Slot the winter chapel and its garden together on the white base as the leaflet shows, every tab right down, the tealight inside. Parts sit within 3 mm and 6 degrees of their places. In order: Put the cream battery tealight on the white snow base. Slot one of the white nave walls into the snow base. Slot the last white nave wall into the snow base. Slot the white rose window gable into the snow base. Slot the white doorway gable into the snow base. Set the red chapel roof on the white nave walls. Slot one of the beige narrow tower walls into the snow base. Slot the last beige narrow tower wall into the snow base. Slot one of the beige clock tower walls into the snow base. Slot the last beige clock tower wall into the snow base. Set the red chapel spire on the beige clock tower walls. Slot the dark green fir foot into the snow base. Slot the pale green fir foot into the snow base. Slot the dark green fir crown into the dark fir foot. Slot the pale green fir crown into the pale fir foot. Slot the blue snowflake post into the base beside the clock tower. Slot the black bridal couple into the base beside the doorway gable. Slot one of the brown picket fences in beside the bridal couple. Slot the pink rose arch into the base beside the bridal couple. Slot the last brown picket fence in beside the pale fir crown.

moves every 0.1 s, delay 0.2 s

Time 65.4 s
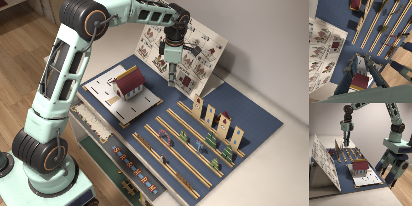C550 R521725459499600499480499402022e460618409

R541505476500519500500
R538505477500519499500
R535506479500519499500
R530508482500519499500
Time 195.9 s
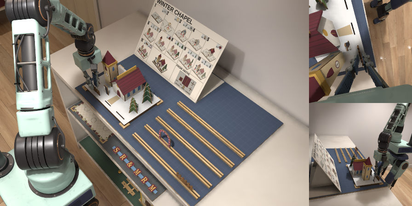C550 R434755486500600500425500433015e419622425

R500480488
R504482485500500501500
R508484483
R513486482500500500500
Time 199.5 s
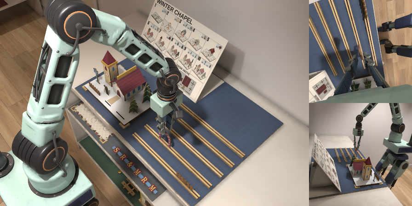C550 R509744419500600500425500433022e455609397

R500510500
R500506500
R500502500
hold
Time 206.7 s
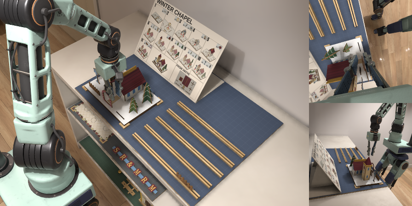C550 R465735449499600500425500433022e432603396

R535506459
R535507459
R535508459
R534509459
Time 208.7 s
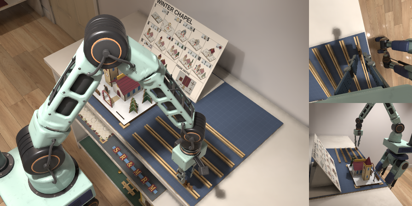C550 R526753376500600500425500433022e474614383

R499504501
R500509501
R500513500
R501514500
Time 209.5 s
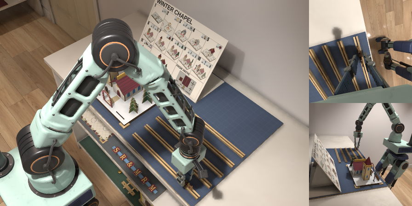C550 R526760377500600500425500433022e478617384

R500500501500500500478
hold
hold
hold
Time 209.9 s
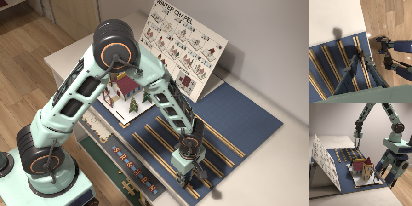C550 R526760377500600500425500433020e478617384

hold
hold
hold
R501494499
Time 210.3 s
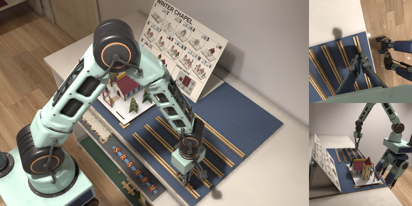C550 R526760377500600500425500433004e478617384

R501486499
R499480501
R496479503
R490482510500500500500
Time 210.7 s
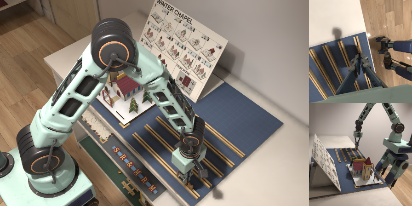C550 R526756377500600500425500433003e475614383

R484485518
R478487526
R473489531
R469492535
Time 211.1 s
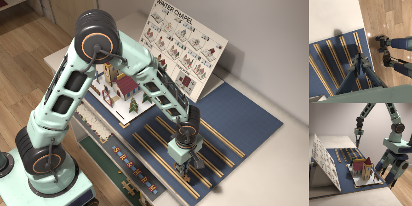C550 R521749382501600500425501434003e465609385

R467495538
R466497540
R465498541
R465499541
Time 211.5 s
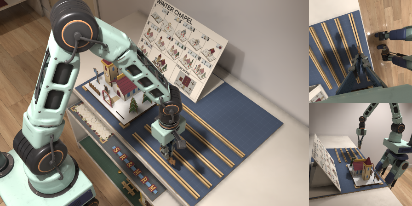C550 R507745398501600500425500434003e453605389

R465501542
R465503543
R466504542
R466505542
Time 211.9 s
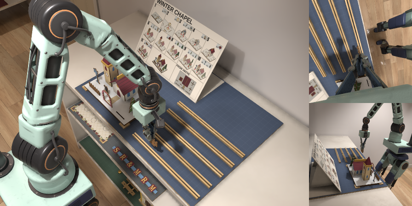C550 R491746417501600500425500434003e445605394

R467506542
R469507540
R470508538
R474508533
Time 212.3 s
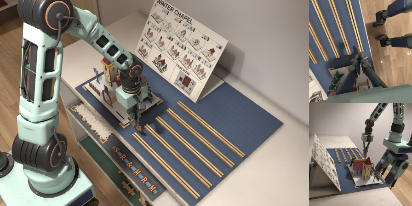C550 R477748435500600500425500433003e438607403

R478508528
R484508521
R489507514
R494505507
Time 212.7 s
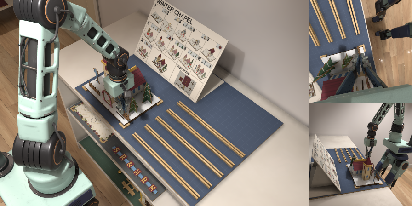C550 R466752449500600500425500433003e434611410

R498503503
R500502500
hold
hold
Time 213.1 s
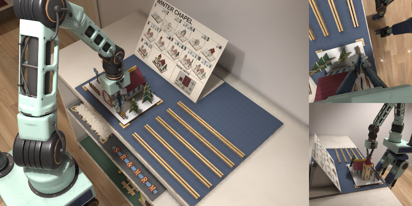C550 R464754452500600500425500434003e433612412

hold
R500501500
R500503501
R500504501
R500505500
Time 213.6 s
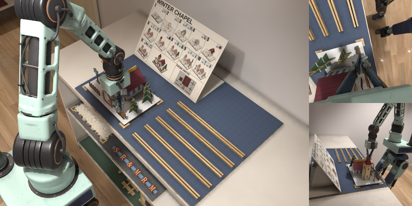C550 R464754452500600500425500433003e434612412

R500505500
R500505500
R500505500
R500506500
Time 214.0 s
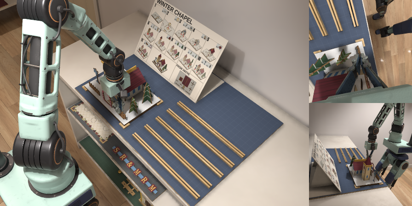C550 R464756452500600500425500433003e434613414

R500506500
R500505500
R500505500
R500505500
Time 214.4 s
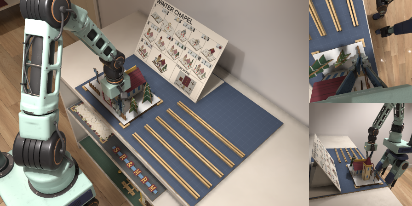C550 R464759452500600500425500433003e435615416

R500500500
hold
hold
hold
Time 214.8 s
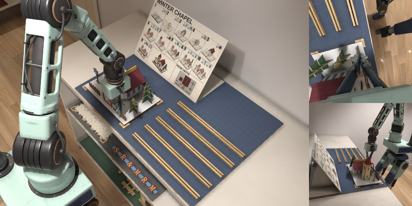C550 R464759452500600500425500433003e435615416

hold
hold
R500500500500500500510
R500500500500500500509
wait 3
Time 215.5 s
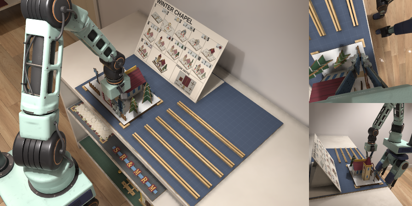C550 R464759452500600500425500433015e435615416

R500493500
R501485500
R497477500
R491472502500500500540
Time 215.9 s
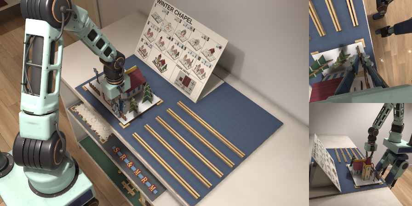C550 R464757452500600500425500433015e434613414

R483468504500500500540
R476466506499500500540
R471467507499500500534
R468468509
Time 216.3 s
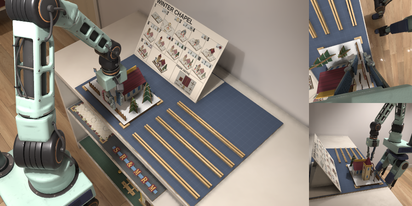C550 R459744453500600501425501434033e427606404

R465470511
R464472511
R466476510
R470480509
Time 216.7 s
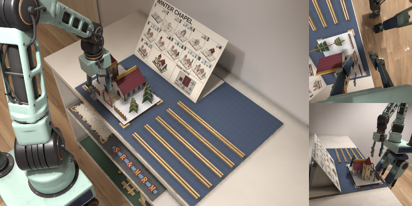C550 R444730457500600500425500434060e421602394

R478486507
R484491506
R491495503
hold
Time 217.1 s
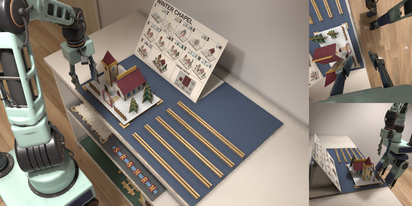C550 R433722461501600500425500434060e419601391

hold
hold
hold
hold
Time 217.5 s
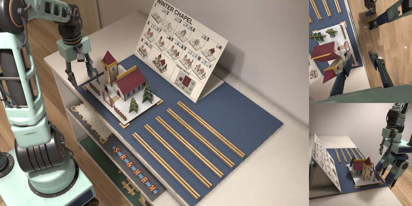C550 R431722461500600500425500434060e419601391

hold
hold
hold
hold
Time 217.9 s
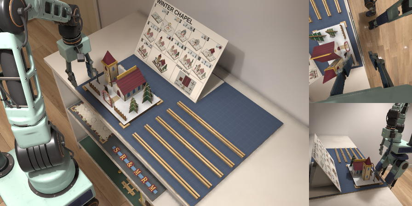C550 R431722461500600500425500434060e419601391

hold
hold
hold
hold
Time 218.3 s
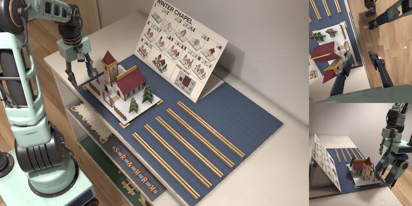C550 R431722461500600500425500434060e419601391

done
